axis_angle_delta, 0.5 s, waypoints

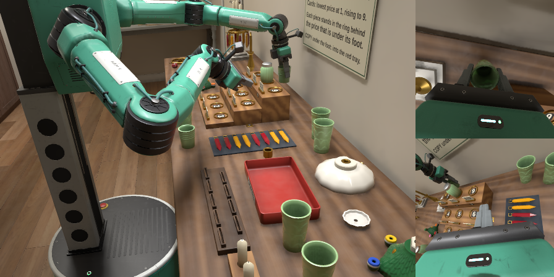R 561 -157 948, 74 42 -52, 25 -90 -36, 0. L 806 188 857, 18 0 -98, -1 -100 0, 53. Base. Camera 304 -1229 1313, 9 89 -46, 99 -14 -6

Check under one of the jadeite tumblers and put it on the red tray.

right position: 0.0 0.0 0.0
left position: -5.2 -3.9 11.7; rotation: -0.84 0.54 0.01 11.7; gripper: 4.1
base: 0.0 0.0 0.0
